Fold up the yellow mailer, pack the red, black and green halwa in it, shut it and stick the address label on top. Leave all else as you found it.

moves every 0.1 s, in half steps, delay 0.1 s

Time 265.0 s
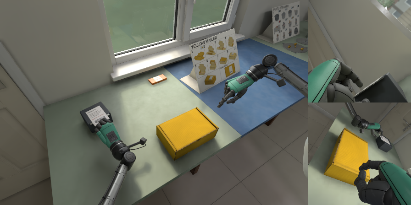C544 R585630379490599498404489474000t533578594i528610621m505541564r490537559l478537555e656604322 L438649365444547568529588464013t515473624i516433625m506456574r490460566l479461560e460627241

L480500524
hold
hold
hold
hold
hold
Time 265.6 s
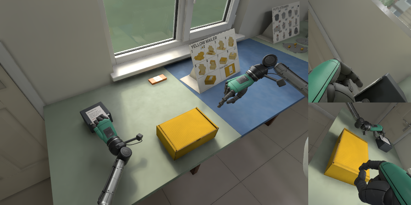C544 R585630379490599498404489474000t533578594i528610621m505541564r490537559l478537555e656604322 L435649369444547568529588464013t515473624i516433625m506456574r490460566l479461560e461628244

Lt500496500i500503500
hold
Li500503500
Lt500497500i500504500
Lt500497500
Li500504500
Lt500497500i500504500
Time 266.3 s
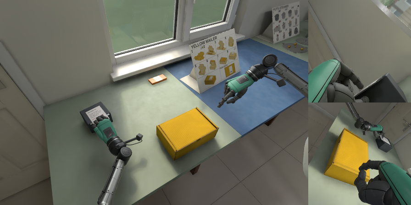C544 R585630379490599498404489474000t533578594i528610621m505541564r490537559l478537555e656604322 L435649369444547568529588464005t515468624i516438625m506457574r490460566l479461560e461628244

Lt499497500i500504500
Lt499497500i500504500
Lt500497500i500499500
Lt500497500i500499500
Lt500496500
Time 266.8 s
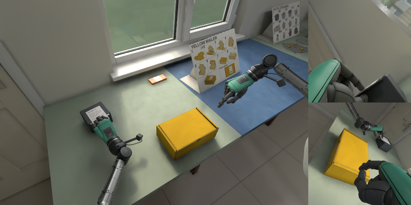C544 R585630379490599498404489474000t533578594i528610621m505541564r490537559l478537555e656604322 L436649369444547568529589464000t515463624i516441626m506456574r490460566l479461560e461628244

hold
Lt500496500
Lt500496500
hold
Lt500499499i500504499r500500499
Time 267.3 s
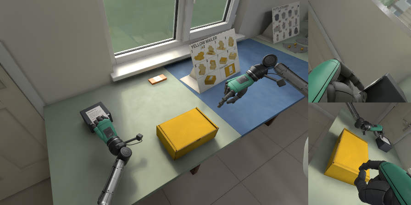C544 R585630379490599498404489474000t533578594i528610621m505541564r490537559l478537555e656604322 L436649369444547568529588464000t515458624i516440626m506456574r490460566l479461560e461628244

Lt501495498i501509498m500500497r500500497l500500498
Lt501492496i502512496l501500497
Lm500500497r500500497
Lt501491497i502511496m500500497r500500497l501499497
Lm500500497r500500497
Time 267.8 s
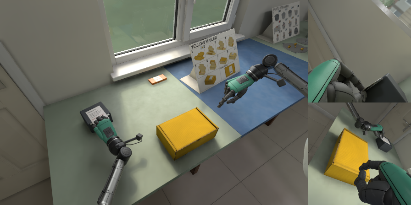C544 R585630379490599498404489474000t533578594i528610621m505541564r490537559l478537555e656604322 L435649369444546568529589464000t515457623i516443625m506456571r490460563l479461556e461628244

Lm500500497r500500497l500500498
Lm500500497r500500497l500500498
Lt501493497m500500497l500500498
R479512500 L499488502m500500497r500499497l500499498
R442534501 L494466508m500500497l500499498
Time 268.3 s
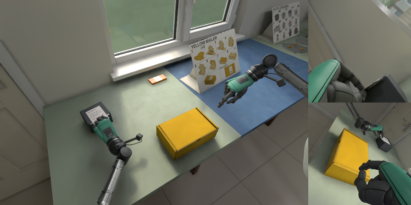C544 R584631379489599498404489474000t533578594i528610621m505541564r490537559l478537555e655604323 L435648369444546568529589464000t515456623i516443625m507456566r490460558l479460553e461627244

R434540500 L489448513m500500497
R460524498 L486442516m500499498r500499499
Re498496501 L484440519m500499498l500499499
L483442521
R502498499500500500500 L492440517r499499499
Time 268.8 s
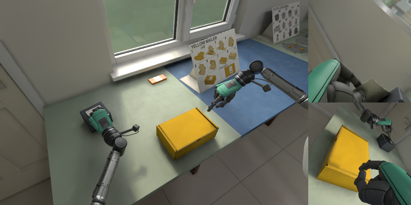C544 R575636379490599498404489474000t533578594i528610621m505541564r490537559l478537555e650605324 L432634373444547568529589464000t516455622i516445625m507455563r490458557l478458551e459623246

L510432506500502500500
L529434494500512500500
L548450487498526501500
L560474484498536501500
L568484483498540499500
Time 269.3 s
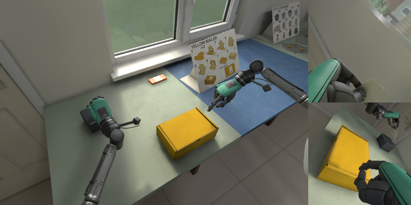C544 R575636379490599497404489474000t533578594i528610621m505541564r490537559l478537555e650605324 L440620372455547576523588459000t516455622i516445625m507455563r490458556l478458551e455617241

L572492484498540499500
L574494484498540501500
L576498483498540501500
L576498483498540501500
L576498483498542499500
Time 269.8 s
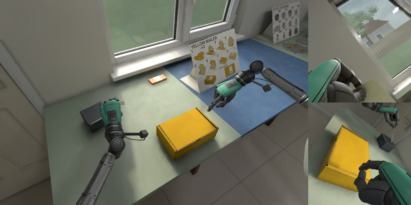C544 R575636379490599497404489474000t533578594i528610621m505541564r490537559l478537555e650605324 L461619368483549586507587452000t516455622i516445625m507455563r490458556l478458551e451611233

L576496483498542499500
L577496485498542501500e501504489
L577496487500542500500e509526493
L583494492500540500500e534582501
L558498490498528499500e565634503
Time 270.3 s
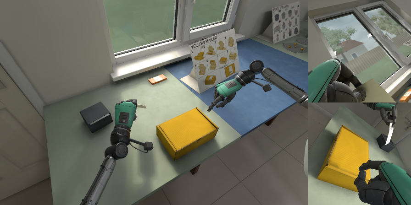C544 R575636379490599497404490474000t533578594i528610621m505541564r490537559l478537555e650605324 L483618365516549586488587452000t516455622i516445625m507455563r490458556l478458551e454616230

L530504490498518499500
L524504489498516499500
L541496491500522500500
L559496490498532501500
L573498488498538501500
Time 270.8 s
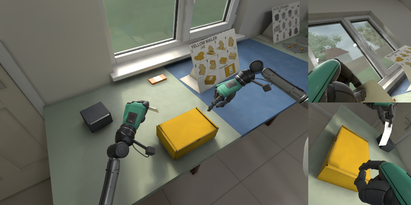C544 R575636379490599497404490474000t533578594i528610621m505541564r490537559l478537555e650605324 L494618362532551580479586453000t516455622i516445625m507455563r490458556l478458551e467637233

L577500487500540500500
L577504487498540499500
L575506488498540499500
L575508488498540501500
L575512488498540501500
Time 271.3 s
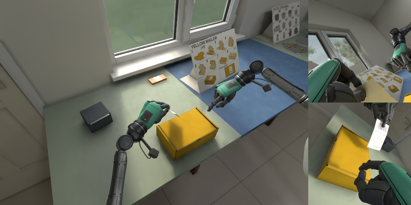C544 R575636379490599497404490474000t533578594i528610621m505541564r490537559l478537555e650605324 L515620358558552563463585463000t516455622i516445625m507455563r490458556l478458551e473642242

L578512489498540501500
L578512489498540499500t501495499r500499500
L562510491498532499500e515498539
L531506493498518501500
hold
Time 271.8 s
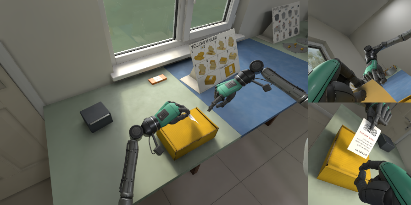C544 R575636379490599497404490474000t533578594i528610621m505541564r490537559l478537555e650605324 L532623355573553542454585474000t516456623i516445625m507455563r490457556l478458551e477643252

hold
L500498500
R495500497 L502506501
R485502490 L507524504
R475504484 L505536505
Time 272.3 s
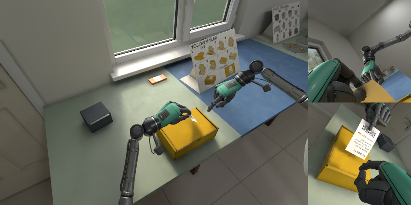C544 R573637379490599497404489474000t533578594i528610621m505541564r490537559l478537555e650606324 L533625355573553542454585474000t516456623i516445625m507455563r490457556l478458551e478643252

R470506481 L498534499
R468508482 L490528492
R470508481500502500500 L485526490
R472508483 L483524490
R472508483 L481524491
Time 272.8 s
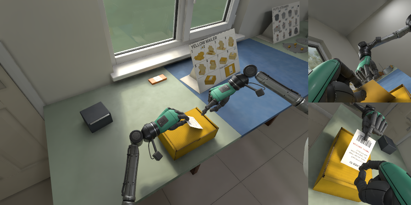C544 R566639374490599497404490475000t533578594i528610621m505541564r490537559l478537555e648608324 L531632354573553542454585474000t516456623i516445625m507455563r490457556l478458551e480645249

R470510483 L483524490
R472512483 L487522491
R475518486 L492518494
R478528487
R485534492 L500502500
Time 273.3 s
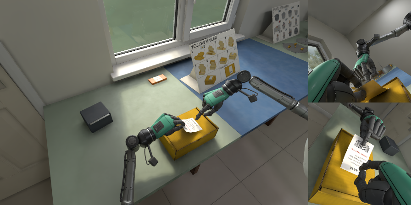C544 R559643370490599497404490475000t533578594i528610621m505541564r490537559l478537555e646610324 L528637352573553542454585474000t516456623i516445625m507455563r490457556l478458551e480646246

R493536496e499510496
R498532499e501508498
R500526500e501508498 Lt501493498i501509497
R501526498i500498501
R499524498 L498500501
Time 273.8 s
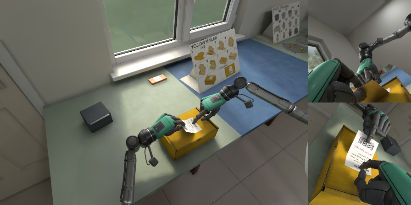C544 R558648369487599497404487475000t533578594i529615619m505541564r490537559l478537555e646612323 L528637352573553542454585474000t515456624i516445625m507455562r490457556l478458551e480647247

Ri500494503 Lt502493497i502510496
Ri500493504
Ri499492504
hold
Lt501493498i501508498
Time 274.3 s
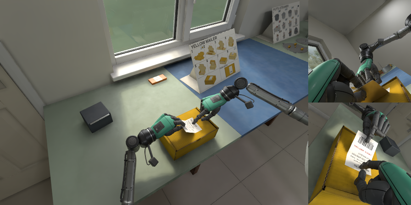C544 R558649370486599496404485475000t533578594i529614620m505541564r490537559l478537555e646613323 L528638352573553542454585474000t515456623i517445625m507455562r490457556l478458551e480647246

Ri499492503 Lt500497499i500503499
Ri499491504 Lt500501500i500499500
Ri499491504 L496500501
Ri499490504 Lt500502500i500498500
Ri500491503 Lt501502500i500497500
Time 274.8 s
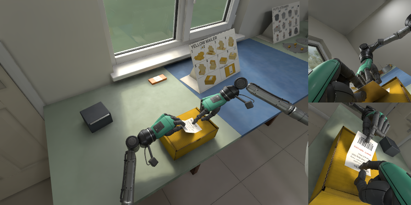C544 R558648369486599496404485475000t533578594i529613620m505541564r490537559l478537555e646613323 L528637352573553542454585474000t515458624i517444625m507455562r490457556l478458551e480647246

Lt500507500i499494500m500500501r500500501l500500501
Ri500490503 Lt500511500m500501505r500502503l501502503
Ri499488504 Lt500512500m500501504r500501503l501503504
Ri499487504 Lt500510500m500501507r500502506l500501503
Lt500506500l500501502
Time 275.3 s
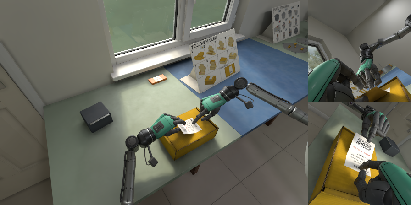C544 R558648369486599496404485475000t533578594i529613620m505541564r490537559l478537555e646613323 L528637352573553542454585474009t515471624i516438625m507456567r490459560l478460555e480647246

Ri499486505 Lr500500502l500500502
Lm499499503r500500502
R502522499i499486505 L498500501t500499501i499499501m499500502r500500502l501500502
Ri499485505 L496500501t500498501m500500502r500501503
L494502500t501497501m500500502r500500502l501500502
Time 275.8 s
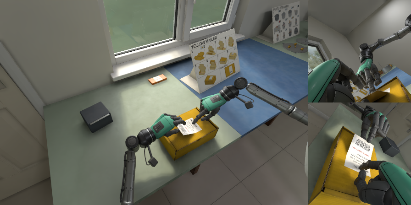C544 R558648369485599496404485475000t533578594i529612621m505541564r490537559l478537555e646613323 L527637352573553542454585474012t515473625i515437626m506456572r490459564l479461557e480647246

L491502498t500496500i500501500m500500502l500500502
Ri498484504 L489500497r500500501
L488498495t500496499
L486498494
Ri498483505 L484498494t501496499
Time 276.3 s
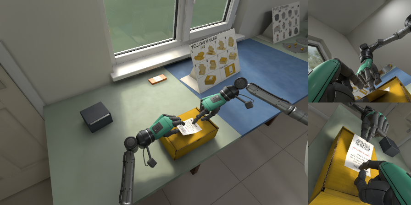C544 R558648369485599496404485475000t533578594i529612620m505541564r490537559l478537555e646613323 L526638351573553542454585474009t515471625i515437626m506456574r490460566l478461559e480647245

L484498494
L484498494
Ri498482506 L484496494
Ri497481506 L483496492
Ri497480506 L481498491t499500500e487492489
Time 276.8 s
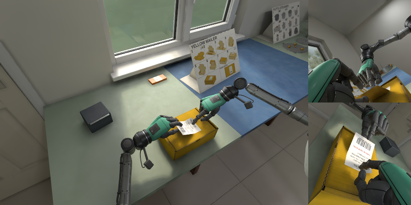C544 R557648369486599496404485475000t533578594i529612620m505541564r490537559l478537555e646613323 L523637349573553542454585474006t516468624i515437626m506456574r490460566l478461559e478646244

Ri497480506 L478500489t499501500
Ri497480506 L474498488
Ri497479506 L476498488t500501500
L484498494
hold
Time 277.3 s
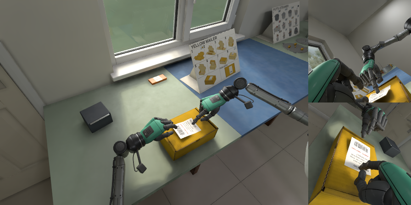C544 R557648369486599496404485475000t533578594i529612621m505541564r490537559l478537555e646613323 L517636346573553542454585474007t515469624i515437626m506456574r490460566l478461559e476645241

hold
hold
Ri497479505
hold
L499504504
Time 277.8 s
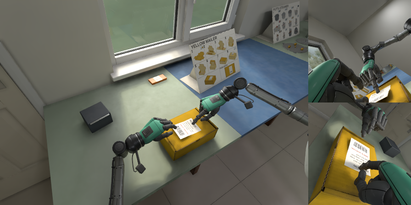C544 R557648369486599496404485475000t533578594i529611621m505541564r490537559l478537555e646613323 L517636346573553542454585474007t515469624i515437626m506456574r490460566l478461559e476645241

Ri497478505 L500504506
hold
Ri497477505
hold
R507522504i497477505 Lt500502500i500499500
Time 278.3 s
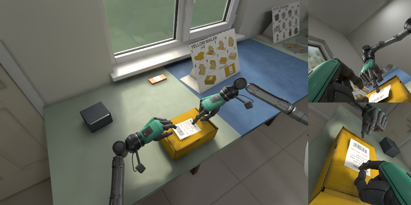C544 R557648369485599496404485475000t533578594i529611621m505541564r490537559l478537555e646613323 L517637346573553542454585474007t515469624i515437626m506456574r490460566l478461559e476645241

R507512504i497477505 Lt500507500i500493500
R507498502 L498498499t500513500i500487500
R501486487i497478505 L482484474t500517500i499483500
R490480472 L462468444t500517500i499483500
R472480464i499491502 L452460424500502500500
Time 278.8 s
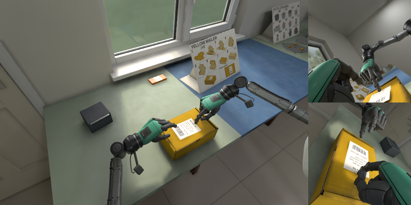C544 R556645366489599497404488475000t533578594i526591626m505541564r490537559l478537555e647612323 L513634341573553542454585473032t515486624i515420626m506456574r490460566l478461559e474644236

R457486466i501502500 L449458421e473476433
R468516480i502515497 L449458421e477474432
R488548493i503518496 L450458423e483476436
R500544500i502516496 L452458424e490480441
R502532499i501509497 L453460428e496484447
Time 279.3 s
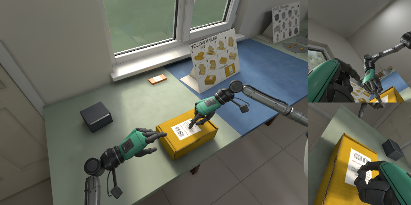C544 R551647362488599497404488475000t533578594i529609621m505541564r490537559l478537555e645613323 L500622320573553543454585474041t515492624i514415626m506456574r490460566l478461559e469638218

Ri500502499 L466476453e499490467
R495516497 L483492482
R488496493
R476472488i500499501
R461466480i500499501
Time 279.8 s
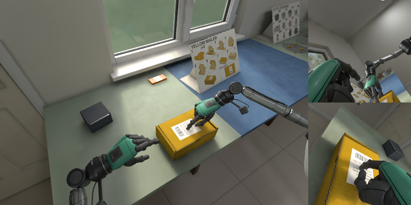C544 R548646361489599497404488475000t533578594i529612620m505541564r490537559l478537555e643613324 L495619314573553542454585474041t515492624i514415626m506456574r490460566l478461559e468637214

R456478475i500498501
R469516479e486500502
R488546493
R500542500
R502522499
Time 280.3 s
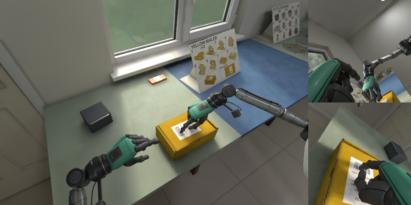C544 R542648357489599497404488475000t533578594i529613620m505541564r490537559l478537555e640613324 L495619314574553542454585474041t515492624i514415626m506456574r490460566l478461559e468636214

hold
R500512500
R507482509i500495502
R520446519i499494502
R540426526i499494502
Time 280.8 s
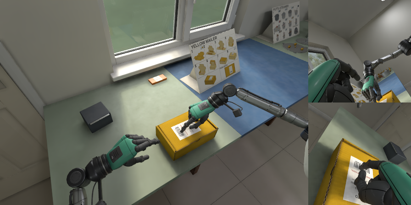C544 R544644359489599497404489475000t533578594i529610621m505541564r490537559l478537555e640612325 L495620314574553542454585474041t515492624i514415626m506456574r490460566l478461559e468637214

R561432525i500499501
R584452527i500501500
R599466527e561482487
R607476529e564484484
R609476528i500501500e559484482
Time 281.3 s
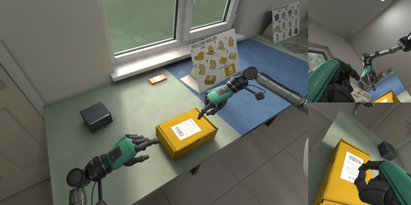C544 R566632366490599498404490475000t533578594i529609622m505541564r490537559l478537555e653606323 L495619314574553542454585474041t515492624i514415626m506456574r490460566l478461559e468637214

R611478528e554486479
R611476528
R611478526
R604480525
R569488518
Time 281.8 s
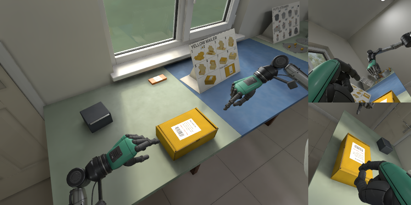C544 R594626373490599498404489475000t533578594i529610622m505541564r490537559l478537555e666603318 L495619314574553542454585474041t515492624i514415626m506456574r490460566l478461559e469636214

R529494507
hold
hold
hold
hold
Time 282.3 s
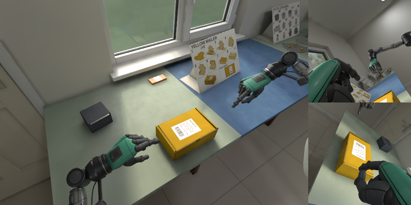C544 R598625374490599498404490475000t533578594i529610622m505541564r490537559l478537555e667602317 L495619314574553542454585474041t515492624i514415626m506456574r490460566l478461559e469636214

L501498498
L501498496
hold
hold
hold
hold
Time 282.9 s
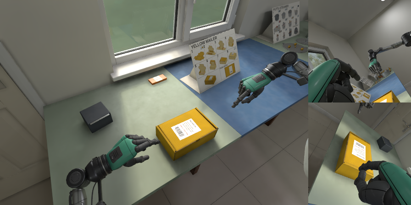C544 R598625374490599498404490475000t533578594i529610622m505541564r490537559l478537555e666602317 L495619314574553542454585474041t515492624i514415626m506456574r490460566l478461559e469636214

hold
hold
R500500500
hold
hold
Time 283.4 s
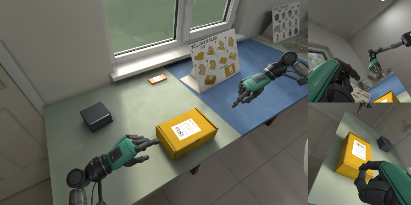C544 R598625374490599498404490475000t533578594i529610622m505541564r490537559l478537555e666602317 L495619314574553542454585474041t515492624i514415626m506456574r490460566l478461559e469636214

done
